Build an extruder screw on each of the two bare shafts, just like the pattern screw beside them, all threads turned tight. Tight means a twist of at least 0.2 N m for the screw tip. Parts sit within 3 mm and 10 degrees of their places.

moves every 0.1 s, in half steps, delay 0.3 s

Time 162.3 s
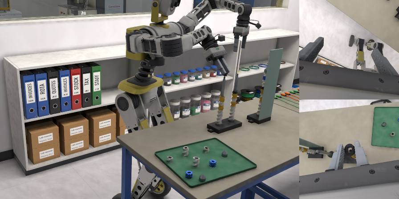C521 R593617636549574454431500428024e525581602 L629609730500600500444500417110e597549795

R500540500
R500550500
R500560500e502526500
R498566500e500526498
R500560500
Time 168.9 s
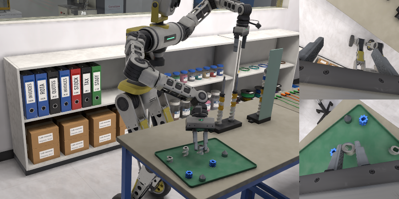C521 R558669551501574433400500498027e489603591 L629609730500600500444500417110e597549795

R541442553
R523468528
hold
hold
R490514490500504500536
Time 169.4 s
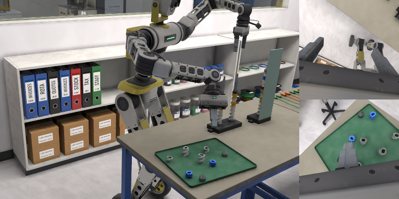C521 R571651566501574433400500498000e500597592 L629609730500600500444500417110e597549795

R478532478500508500500
R465550465500514500500
R459560457500520500500
R459562459500522500500
R465560465500518500500
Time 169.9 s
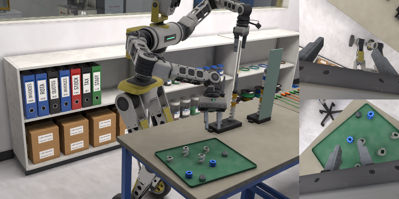C521 R568656563498574433400500502036e499598592 L629609730500600500444500417110e597549795

R478548476500512500500
R486534486500508500500
R494516496
hold
hold
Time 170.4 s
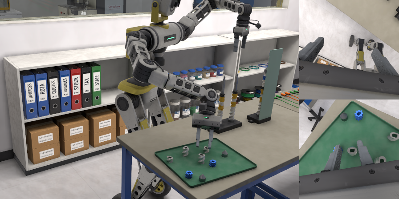C521 R559671553487574434402500519036e498605593 L629609730500600500444500417110e597549795

hold
R500522500
R500542498
R500552500
R500546500
R500534502500500498500
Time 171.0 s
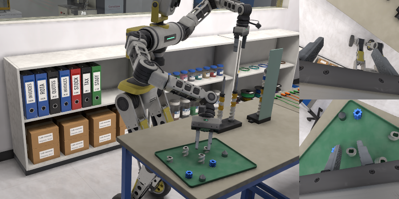C521 R558675553487574435402499519036e499607593 L629609730500600500444500417110e597549795

R500520500
R500510500
hold
hold
R500500500500500500464
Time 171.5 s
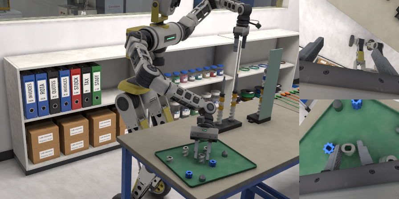C521 R558684553487574434402500519036e501611595 L629609730500600500444500417110e597549795

hold
hold
hold
R500498500
R500486500
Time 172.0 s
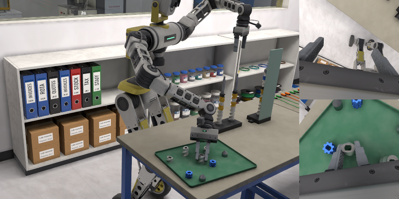C521 R558684553487574434402500519025e501611595 L629609730500600500444500417110e597549795

R500470500
R502450500e492470490
R502434504
R506418514500498502500
R510408526498494502500
R517406538496488500500
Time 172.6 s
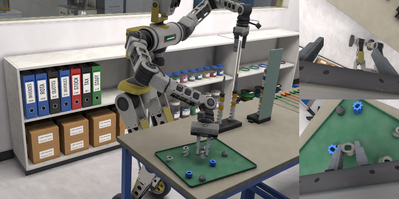C521 R559675554488574434402501519025e499606593 L629609730500600500444500417110e597549795

R521410548492484500500
R525416556488480502500
R529420559486478502500
R531424565488474500500e512468500
R533428569488472500500
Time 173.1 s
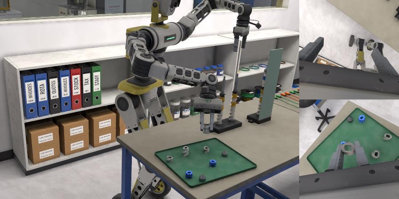C521 R563650565496570429400500507025e496597591 L629609730500600500444500417110e597549795

R533432573490472500500
R535436577492472498500
R538442579494472498500
R540444583496470500500e532462507
R540450585500470502500e536454511
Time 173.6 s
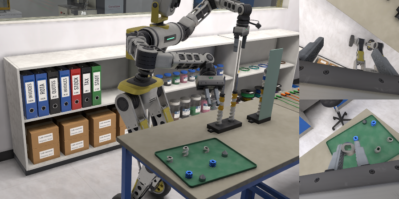C521 R571633582513563424401500484025e499591591 L629609730500600500444500417110e596549795

R540454587504470502500e538458515
R540458589506470502500e540470517
R540460591508470504500e544474521
R542468595510472506500e550478525
R544474597512474508500e555480529
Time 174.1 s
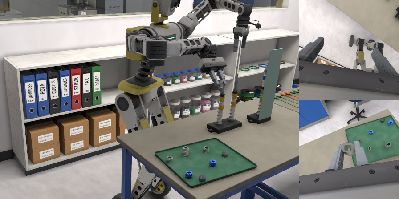C521 R582619605533563430410500457025e509582594 L629609730500600500444500417110e597549795

R544484597512474508500e557480535
R542492595510476508500e553468539
R536500585508480506500e549472541
R529506571506486504500e543488535
R523510552502490502500
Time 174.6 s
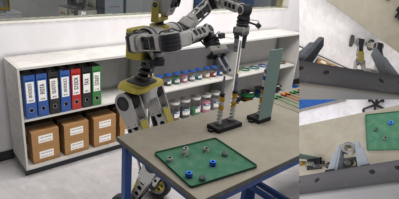C521 R594612633545572448425499434025e526574604 L629609730500600500444500417110e597549795

R517510534500494500500
R506506516
hold
R500500500
hold
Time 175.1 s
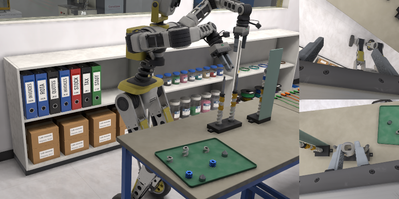C521 R599614646548574453430499428025e534572611 L629609730500600500444500417110e597549795

R506500502
R530500507
R554502515500498500500
R554506517
R538508511
R518510506
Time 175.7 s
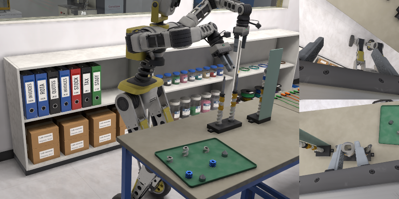C521 R604614647548574453430500428025e537573614 L629609730500600500444500417110e597549795

R506512502
R502518502
R500522500
R498528500
R498534500
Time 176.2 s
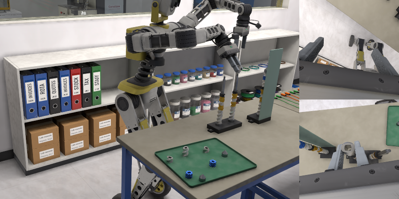C521 R611616649548574454431500428025e541574617 L629609730500600500444500417110e597549795

R500550500
R500564500
R500564500
R500556500
R500538500
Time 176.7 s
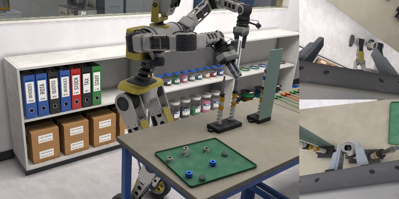C521 R611627649548574454431500428025e542581617 L629609730500600500444500417110e597549795

R500522500
R500510500
hold
hold
R500500500500500500511
